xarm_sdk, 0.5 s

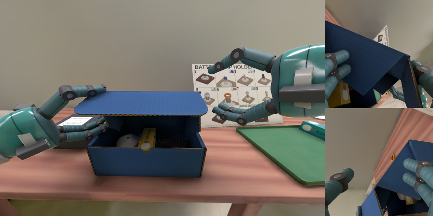R 436 -111 204, 81 54 -25, -9 -31 -95, 71, tips 0 -45 146, 12 43 147, -12 43 146. L 431 153 160, 74 -67 10, -34 -23 91, 84, tips 0 51 145, 12 -50 147, -12 -49 147. Base. Head 2 22. Camera 200 3 255, 93 3 -38, 4 -100 0
right.set_servo_cartesian([436.0, -110.8, 203.6, -105.0, -11.8, -53.3])
right.set_gripper_position(479)
right.move_thumb(0.0, -45.0, 145.6)
right.move_index(11.5, 43.1, 146.6)
right.move_middle(-11.5, 43.2, 146.4)
left.set_servo_cartesian([430.7, 152.8, 159.8, 83.6, -23.3, 50.2])
left.set_gripper_position(564)
left.move_thumb(0.0, 51.0, 145.2)
left.move_index(11.5, -50.4, 146.6)
left.move_middle(-11.5, -49.1, 147.0)
base.move(0.0, 0.0, 0.0)
head.move(2.1, 22.1)

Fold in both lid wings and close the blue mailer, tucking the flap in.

right.set_servo_cartesian([438.0, -110.8, 204.5, -105.0, -11.8, -53.3])
right.set_gripper_position(484)
right.move_thumb(0.0, -45.4, 145.6)
right.move_index(11.5, 44.0, 146.6)
left.set_servo_cartesian([433.8, 154.0, 152.5, 84.6, -22.4, 50.1])
left.set_gripper_position(463)
left.move_thumb(0.0, 38.0, 146.2)
left.move_index(11.5, -50.1, 146.6)
left.move_middle(-11.5, -53.5, 146.2)
base.move(-0.1, 0.0, 0.0)
